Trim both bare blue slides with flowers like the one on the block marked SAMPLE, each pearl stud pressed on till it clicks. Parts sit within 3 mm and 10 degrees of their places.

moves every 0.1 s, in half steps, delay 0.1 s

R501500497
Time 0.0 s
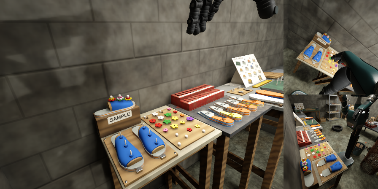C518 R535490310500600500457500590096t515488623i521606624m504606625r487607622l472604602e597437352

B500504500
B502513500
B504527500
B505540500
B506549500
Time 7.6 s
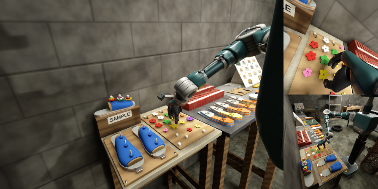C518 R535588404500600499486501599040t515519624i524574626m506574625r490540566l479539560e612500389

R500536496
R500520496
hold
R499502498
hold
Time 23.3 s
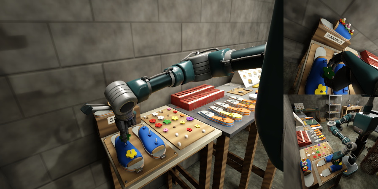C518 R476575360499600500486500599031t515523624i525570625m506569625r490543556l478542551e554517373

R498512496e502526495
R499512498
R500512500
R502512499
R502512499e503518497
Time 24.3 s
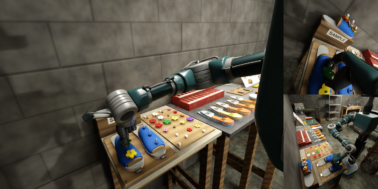C518 R476581359499600500486500599031t515523624i525570625m506569625r490543556l478542551e555525372

hold
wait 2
R499498498t501506499i499496499m500497499
R499496498t500501500i500499500m500499500
Rt500499500i500501500m500501500
R502494499t500499500i500502500m500502500
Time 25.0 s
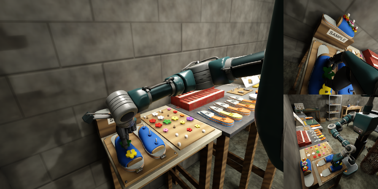C518 R476581360499600500486500599032t515522624i525570625m506570625r490543556l478542551e554525371

R502480499t500498500m500502500
R505464502t500499500
R518456516500498500500
R535456535500494500500t500498500i500502500m500502500
R557470556500492500500t500499500m500503500r500499502l500499501
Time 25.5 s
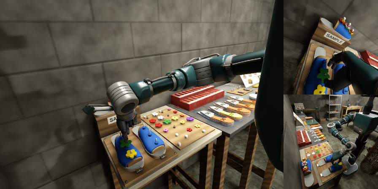C518 R478574362499600500485500599036t515521624i525572625m506572625r490543556l478542551e556523373

R572484569500490500500t500499500i499502500r500498506l500498505
R580494576500490500500r500499505l500499504
R580496576500490500500t500499500m501501500r500499503l501499506e603486540
R577502575500490500500r500498503e604484533
R577504575500490500500r500498504l501499504e605488524
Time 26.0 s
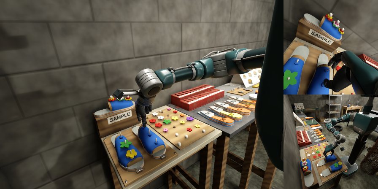C518 R496571380499600500477500597040t515519624i524575625m506575625r490541561l478540556e578519385

R577506575500490500500r500499503l500500502e603490516
R577508575502490499500r500500502e603490509
R576510573502490499500r500501501e597492503
R576512573500490500500r500501501e597494497
R576516573500490500500r500501501e590496491
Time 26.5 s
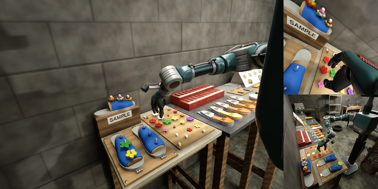C518 R516573400499600500468499595041t515519624i524575625m507575625r490540565l478539559e605516388

R574520574500490500500e584496487
R574526572500490500500e576498484
R573532571500490500500e569498483
R563540559500492500500
R549544546502494499500
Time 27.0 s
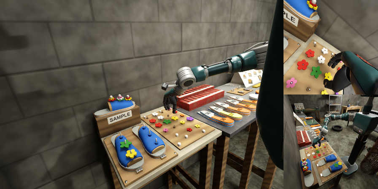C518 R535580419499600500459500591041t515519624i524575625m507575625r490540566l479539559e626515385

R529544526502494499500
R511540510
R503524501
R499508498
hold
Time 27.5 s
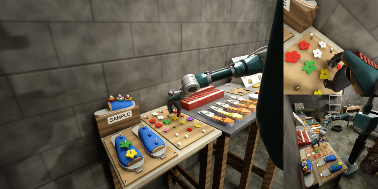C518 R540589425500600500456500590041t515519624i524575625m507575625r490540566l479539559e630519383

hold
hold
hold
R498498496
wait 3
R498510495
R498520495
R498528495
R498524496
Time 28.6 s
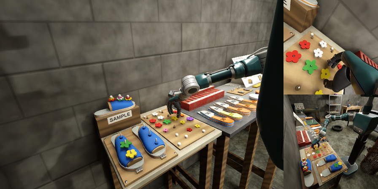C518 R540591424500600500457500590041t515519624i524575625m507575625r490540566l479539559e630520383

R499518498
R501510497
hold
R498500496
hold
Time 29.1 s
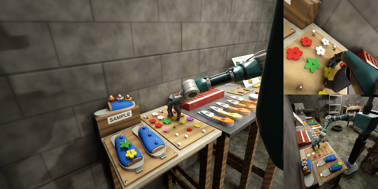C518 R540595424499600500457500590041t515519624i524575625m507575625r490540566l479539559e629522383

Rt500505500i500495500m500494500
Rt500511500i500489500m500489500
Rt500511500i500488500m500488500
Rt501500500i500501500m500500499
Rt501504498i499502499m499500498r500500499l500500499
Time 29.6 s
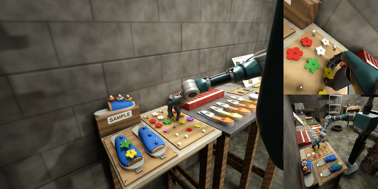C518 R540595424499600500457500590031t515523625i524569626m507569626r490540566l479539559e629522383

Rt501509497i499500498m499498497r500500497l501500497
Ri499497499
Rt500508499i500495499m500495499r500500497
Rr500500497l500500498
Rl500500498
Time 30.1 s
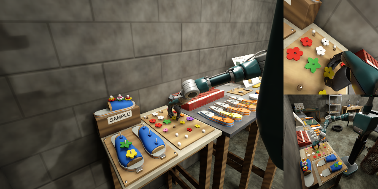C518 R540595424499600500457500590030t515525624i524569625m506570625r490540563l479540556e629522383

Rt500508498m500495499r500500497l500500498
R499488498t500509498r500500497l500501498
R498472496500502500500
R494454485500510500500i499496500r500501498l500501498e498480505
R482446464500520500500e484482509
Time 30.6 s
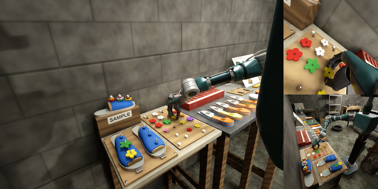C518 R540593424500600500457499590029t515525624i524569625m506569625r491540559l479540553e629521383

R466444443500528500500e466490513
R455452424500532500500i499495499r499501498l500501499e452500515
R450462413500536500500e435506516
R448470407499536498500e421510515
R447476405499536498500r500502499l500500499e411516511
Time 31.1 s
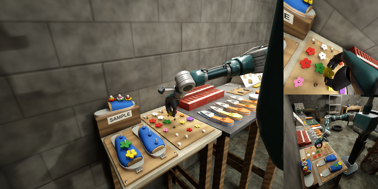C518 R532581410499600500480499598029t515525624i524568625m506569625r490542556l478542552e621519386

R447478405499536498500e402518506
R446482403500536500500e396526498
R446486403500536500500e388510495
R446490402499536498500e383488493
R446490403499536498500e379468488
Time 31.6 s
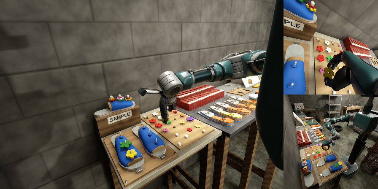C518 R519576386499600500511500599029t515525624i524568625m506569625r490543556l478542551e596523387

R449494409499534498500e384462481
R456500419500532500500e397466475
R468508438500524500500e421474476
R481520462498514501500e451480482
R493520484497506499500e477484493
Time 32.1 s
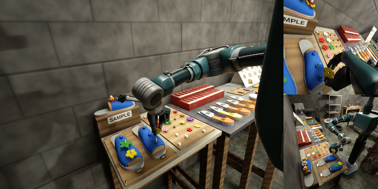C518 R508575365500600501538500592029t515525624i524568625m506569625r490543556l478542551e569516382

R498512495e493490499
R499502498500500500500
hold
R501500497
R501502497
R500506496e497496499
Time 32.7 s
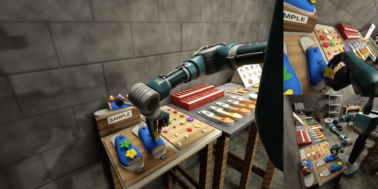C518 R507578363500600500541500591029t515525624i524568625m506569625r490543556l478542551e566513381

R498510496e492492497
R498512496e492492497
R499512498e495496498
R501512497e495496498
R499510498e497498499
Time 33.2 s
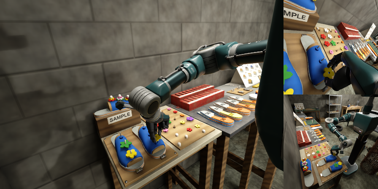C518 R507581363500600500541500591029t515525624i524568625m506569625r490543556l478542551e565512381

R499510498e500502500
R501512497e503506501
R501512497e503506501
R499510498t499508499
R499506498
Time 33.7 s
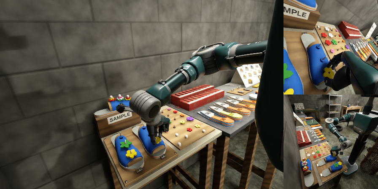C518 R507584363500600500541500591029t515525624i524568625m506569625r490543556l478542551e564513380

hold
hold
R499498498t501506498i500497499m500497499
Rt500502500i500499500m500499500
R499496498t500499500i500501500m500501500
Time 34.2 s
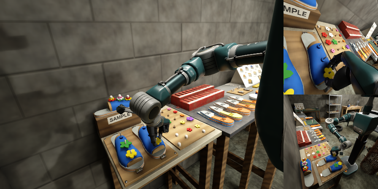C518 R507584363500600500541500591029t513524624i524568625m506569625r490543556l478542551e564513380

R501492497t500499500i500502500m500502500
R501478497t500498500i500502500m500502500
R502464504t500498500i500503500m500503500
R506464534500498500500t500497500i500503500m500503500
R514476570t501498500i500503500r500498502l500499502
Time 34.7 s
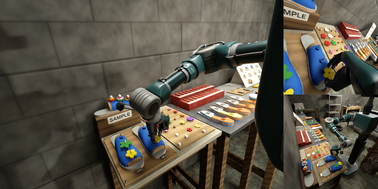C518 R507580364500600500540500591034t513522624i524570625m506572625r490543556l478542551e565511381

R520488600500496500500t501498500i500503500m500502500r500499504l500499503e557472525
R524496610500494500500t501499500r500498507l501498506e561476523
R524502614500494500500t501499500l501500504e562480521
R523506612500494500500r500499503l500500502e553486516
R523506612503494501500r500500502l500500502
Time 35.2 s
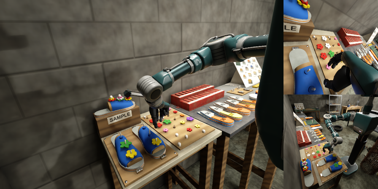C518 R512578387500600499537501593040t514519624i524574625m506575625r490541562l478540556e578505386

R523510612503494501500r500500502
R523514612
R522520608500496500500r500500502l500500502
R519526599500494500500e516512502
R517530584e504514500
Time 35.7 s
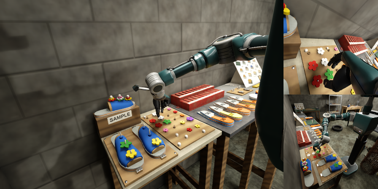C518 R517581417500600499533501594040t515519624i524575625m506575625r490541565l478540558e588505389

R513536553503496501500r500499501l501499501
R506538524
R500524504
hold
hold
